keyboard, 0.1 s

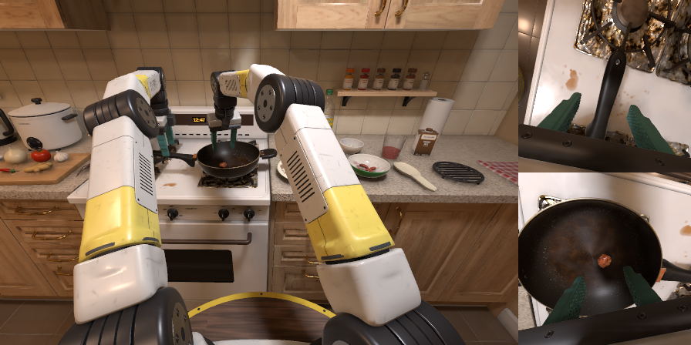R -139 369 833, -14 94 32, -92 0 -39, 60. L -357 377 838, -4 99 15, -5 -15 99, 74. Camera 516, 0 51 86, 100 0 0

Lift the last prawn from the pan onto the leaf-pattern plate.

R> a2 f14 w5 x6 L> a1 f15 w3 x21
